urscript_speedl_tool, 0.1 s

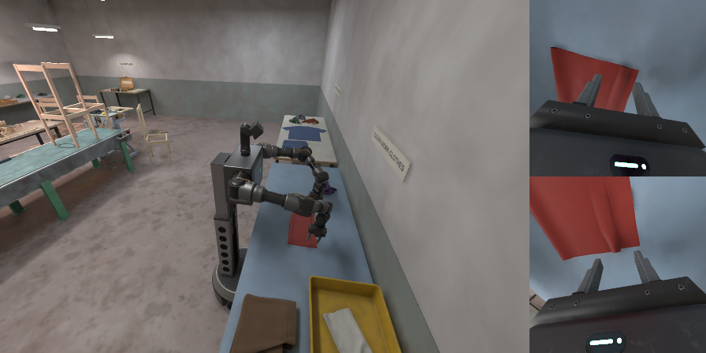R 346 1112 1066, -17 99 3, 97 17 -19, 56. L 411 1115 1446, -17 99 4, 96 17 -21, 56. Base. Camera 1180, 1 50 86, 100 -2 0

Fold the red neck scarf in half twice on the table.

speedl(in_tool([0.005, -0.044, -0.078, -0.29, 0.02, 0.10]), a=5) # right
rq_move(126) # right
speedl(in_tool([-0.001, -0.048, -0.080, -0.30, 0.02, 0.16]), a=5) # left
rq_move(126) # left
set_base([0.000, 0.000, 0.00])
